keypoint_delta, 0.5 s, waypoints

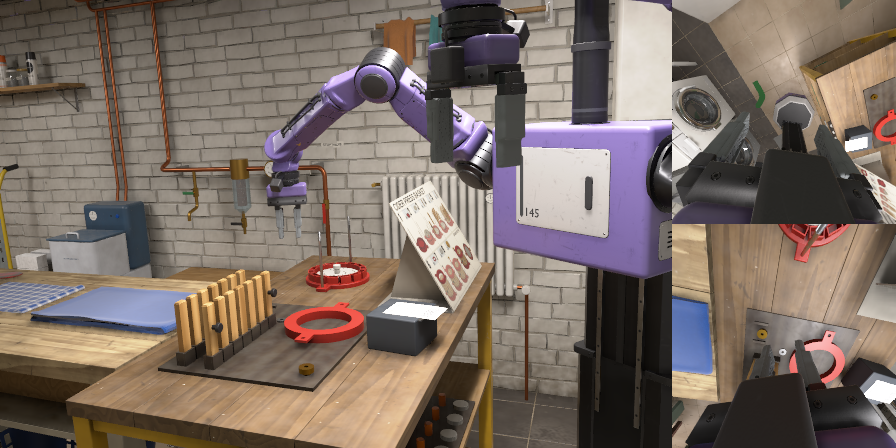R -132 298 1482, 0 100 0, 100 0 0, 32. L 150 58 679, 0 100 0, -52 0 85, 94. Base. Camera 494, -1 19 98, 100 6 0

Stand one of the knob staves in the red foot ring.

R450528355504500518497500479 L500500500500500500500500500 B500500500
